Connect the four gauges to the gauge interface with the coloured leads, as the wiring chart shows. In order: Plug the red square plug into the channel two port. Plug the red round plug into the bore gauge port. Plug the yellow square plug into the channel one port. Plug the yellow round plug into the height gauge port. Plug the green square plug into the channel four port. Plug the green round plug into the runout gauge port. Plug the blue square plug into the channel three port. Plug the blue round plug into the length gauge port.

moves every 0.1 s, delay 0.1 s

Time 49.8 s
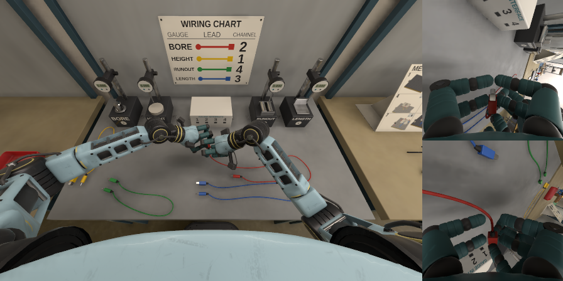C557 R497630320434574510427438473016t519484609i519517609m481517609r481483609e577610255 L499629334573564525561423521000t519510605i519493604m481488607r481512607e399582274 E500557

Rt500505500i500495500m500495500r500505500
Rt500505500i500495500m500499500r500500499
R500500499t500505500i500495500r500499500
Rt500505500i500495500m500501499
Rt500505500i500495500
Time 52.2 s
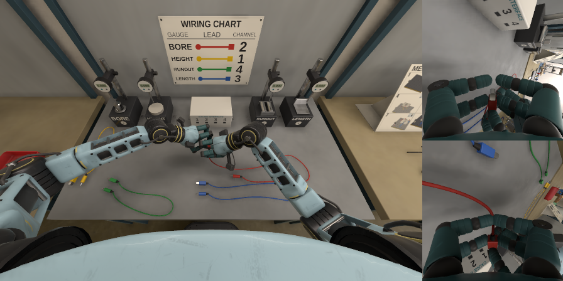C557 R496630320434574510427438473000t519496607i519506608m481512608r481487608e577610255 L499629334573564525561423521009t519514607i519489607m481486607r481514607e399582274 E500557

Lt500502501
L498497498t500505501i500494501m500495501r500505501
L493493498
R500500501500501498500 L483487498m500497500
R500502504500502495500 L470479498500500502500
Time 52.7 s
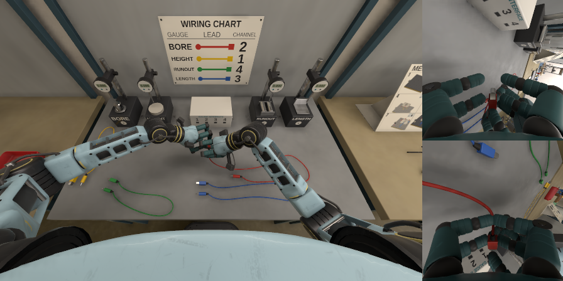C557 R496630320434574511427438473000t519496607i519506608m481512608r481487608e577610255 L498628334573564525561423520024t519520609i519480609m481480609r481520609e397581273 E500557

R499506510501505488500 L456476498500499506500
R498512519502509479500 L443479498501498513500
R496517528503514470500 L434485498502496521500
R495521536505518462500e469480552 L428492497503495527500
R495525541507520460500e468470561 L425496497504494530500
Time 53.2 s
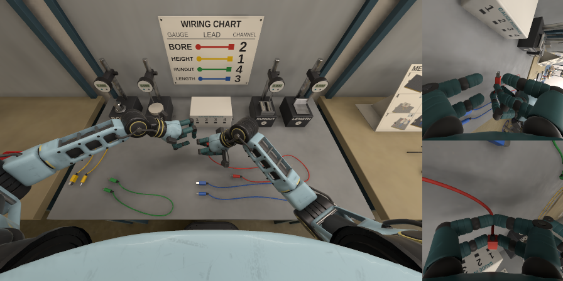C557 R496635327455587517411458481000t519496607i519506608m481512608r481487608e570608266 L478621333561574528571433521026t519521609i519479609m481479609r481521609e386570266 E500557

R497527545508519464500e468464560 L423498497504494532500
R501526542508515472500e471465548 L423497497504494533500
R503522534506509483500m500481483e480471534 L423497497504493533500
R504515523504505491500e489480522 L426497497504493532500
R503508513 L432497497504494530500
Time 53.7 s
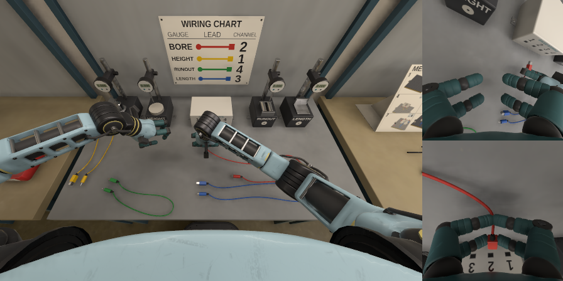C557 R496646343498595530400498498000t519496607i519506608m481512608r481487608e560596284 L447620332523590536591466525026t519521609i519479609m481479609r481521609e380560257 E500557

L442497497504495526500
L457498498503496519500
L472498498502497513500
L485499499
R501500499
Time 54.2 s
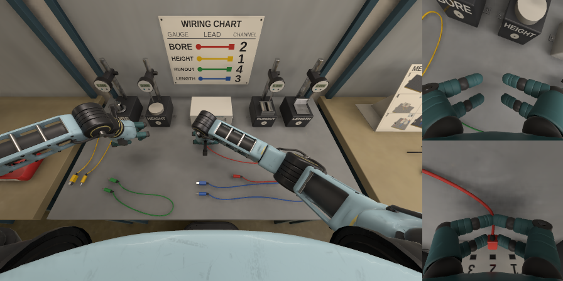C557 R496648346500595531400500500000t519496607i519506608m481512608r481487608e560594285 L426620332495591541595492530026t519521609i519479609m481479609r481521609e378557254 E500557

hold
hold
hold
R501498506500499500500
R501498514e495489509
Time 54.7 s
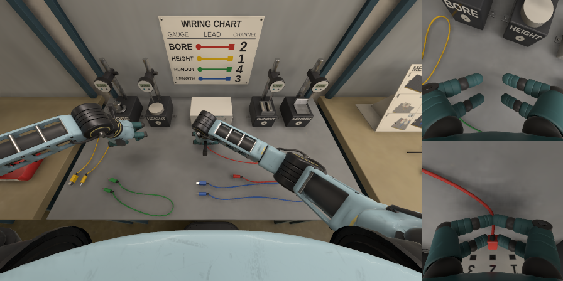C557 R496648346500595531400500500000t519496607i519506608m481512608r481487608e560594286 L425620332493591541595494531026t519521609i519479609m481479609r481521609e378557254 E500557

R501497523500499499500e492482515
R502496528e488480516
R502496526
R502497520
R501498511
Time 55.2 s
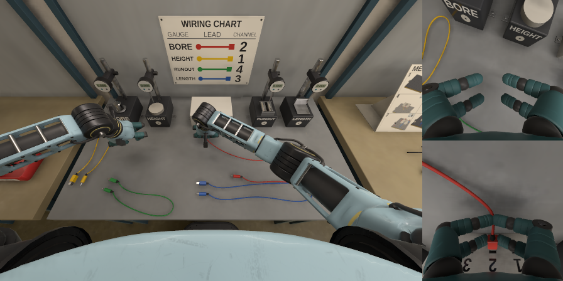C557 R496647356500595531400501499000t519496607i519506608m481512608r481487608e555588290 L425620332493591541595494531026t519521609i519479609m481479609r481521609e378557253 E500557

hold
hold
hold
hold
R501500505
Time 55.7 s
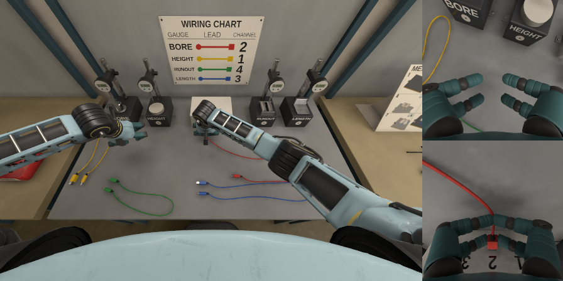C557 R496647357500595531400501499000t519496607i519506608m481512608r481487608e555587291 L425620332493591541595494531026t519521609i519479609m481479609r481521609e378557254 E500557

R501500509
R501500510
R501499511
R502499510e495491505 L501500500
hold
